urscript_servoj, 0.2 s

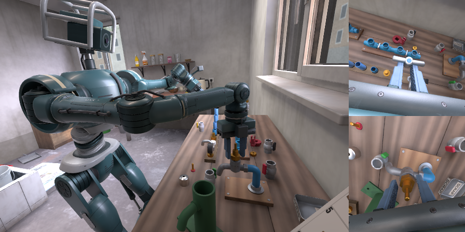R joints 85 3 -81 46 -100 93 -74, 595 -40 928, 0 -1 -100, 90 44 0, 40. L joints 77 68 -62 132 -124 85 62, 476 266 1063, 71 3 -71, 4 -100 0, 16. Torso joints 375. Base. Camera 570 -560 1222, -31 91 -28, 95 30 -9
servoj([1.4815, 0.0507, -1.4144, 0.8033, -1.7533, 1.6248, -1.2839]) # right
rq_move(162) # right
servoj([1.3462, 1.1807, -1.0874, 2.2978, -2.1607, 1.4793, 1.0899]) # left
rq_move(218) # left
set_torso([0.375])
set_base([0.000, 0.000, 0.0000])

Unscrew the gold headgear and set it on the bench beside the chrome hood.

servoj([1.4778, 0.0435, -1.4015, 0.7843, -1.7614, 1.6334, -0.8168]) # right
rq_move(255) # left
